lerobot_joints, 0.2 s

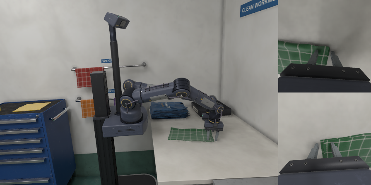R joints 20 69 26 65 -47 58 -56, 591 -220 815, -5 10 -99, -97 24 7, 41. L joints -20 105 34 3 -48 84 -79, 626 -88 815, -9 -6 -99, 96 -25 -7, 42. Torso joints 578. Base. Camera 110 -1346 1420, 1 98 -22, 100 -3 -7
{"right_j1.pos": 20.4, "right_j2.pos": 69.0, "right_j3.pos": 25.9, "right_j4.pos": 65.5, "right_j5.pos": -47.4, "right_j6.pos": 58.0, "right_j7.pos": -56.3, "right_grip.pos": 37, "left_j1.pos": -20.4, "left_j2.pos": 104.7, "left_j3.pos": 34.0, "left_j4.pos": 3.1, "left_j5.pos": -47.7, "left_j6.pos": 83.9, "left_j7.pos": -78.8, "left_grip.pos": 39, "t1.pos": 577.6, "forward.pos": 0.0, "left.pos": 0.0, "turn_left.pos": 0.0}

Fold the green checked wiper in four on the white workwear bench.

{"right_j1.pos": 20.4, "right_j2.pos": 69.6, "right_j3.pos": 25.7, "right_j4.pos": 64.9, "right_j5.pos": -47.5, "right_j6.pos": 57.9, "right_j7.pos": -56.5, "right_grip.pos": 38, "left_j1.pos": -21.1, "left_j2.pos": 106.1, "left_j3.pos": 34.1, "left_j4.pos": 0.1, "left_j5.pos": -47.5, "left_j6.pos": 84.6, "left_j7.pos": -80.0, "left_grip.pos": 39, "t1.pos": 577.5, "forward.pos": 0.0, "left.pos": 0.0, "turn_left.pos": 0.0}
